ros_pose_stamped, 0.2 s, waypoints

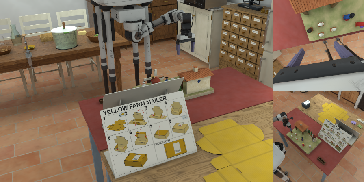R 534 256 219, 1 -1 -100, 1 -100 1, 100. Base. Camera 2067 -667 847, -84 30 -46, 37 93 -5
pose: {position: {x: 0.5336, y: 0.2563, z: 0.2189}, orientation: {x: 1.000, y: 0.004, z: 0.006, w: 0.003}}
gripper: {position: 0.0995}
base: {forward: 0.0000, left: 0.0000, turn_left: 0.000}

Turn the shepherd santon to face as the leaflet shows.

pose: {position: {x: 0.5272, y: 0.2512, z: 0.2061}, orientation: {x: 1.000, y: 0.004, z: 0.005, w: 0.005}}
base: {forward: 0.0001, left: 0.0001, turn_left: 0.000}
